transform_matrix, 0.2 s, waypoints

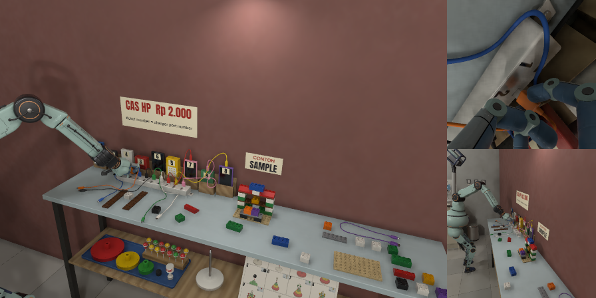R 526 -489 40, 71 -18 -68, 69 -2 72, 25, tips 0 27 98, 15 7 131, -16 8 131. Base. Camera -866 -1158 829, 91 13 -39, 15 -99 4
matrix: 0.137 0.694 0.707 0.526 0.984 -0.015 -0.176 -0.489 -0.111 0.720 -0.685 0.040; gripper: 0.025; thumb: 0.000 0.027 0.098; index: 0.015 0.007 0.131; middle: -0.016 0.008 0.131
base: 0.000 0.000 0.000

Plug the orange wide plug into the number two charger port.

matrix: 0.136 0.692 0.709 0.525 0.985 -0.016 -0.174 -0.489 -0.109 0.721 -0.684 0.039; gripper: 0.010; index: 0.007 0.006 0.126; middle: -0.007 0.005 0.126
